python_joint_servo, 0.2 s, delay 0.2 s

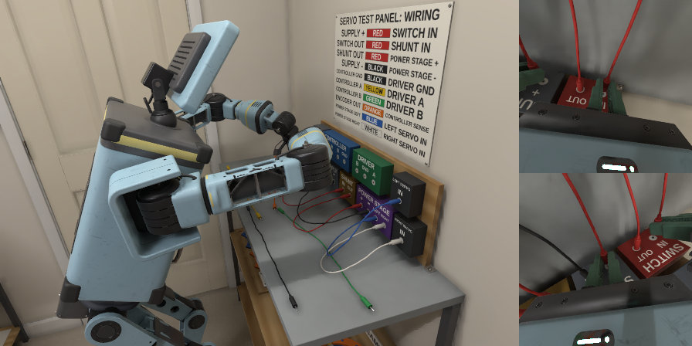R joints 122 12 -102 81 -107 52 -89, 635 46 68, 48 32 -82, 10 90 41, 11. L joints 127 33 -106 90 -102 62 -125, 645 165 68, 44 -7 -90, 11 99 -2, 11. Torso joints 407. Base. Camera 49 -897 594, 31 86 -41, 92 -37 -7
right.servo_j([2.138, 0.204, -1.784, 1.415, -1.863, 0.915, -1.560])
right.gripper.move(0.011)
left.servo_j([2.220, 0.575, -1.856, 1.565, -1.779, 1.088, -2.176])
left.gripper.move(0.011)
torso.move(0.407)
base.move(0.000, 0.000, 0.000)

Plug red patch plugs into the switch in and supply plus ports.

right.servo_j([2.127, 0.192, -1.777, 1.358, -1.837, 0.906, -1.614])
right.gripper.move(0.000)
left.servo_j([2.208, 0.549, -1.849, 1.505, -1.764, 1.082, -2.212])
left.gripper.move(0.000)
